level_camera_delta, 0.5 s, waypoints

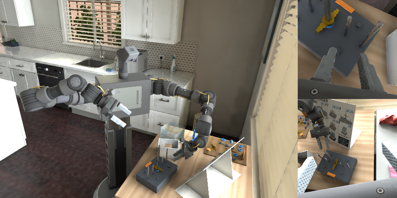R -93 527 900, 81 58 -11, -13 0 -99, 110. L 201 886 1047, -67 73 13, 20 0 98, 37. Base. Camera 1016, 2 42 91, 100 -4 0

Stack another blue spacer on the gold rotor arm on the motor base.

R499500500 L648518622500445500500
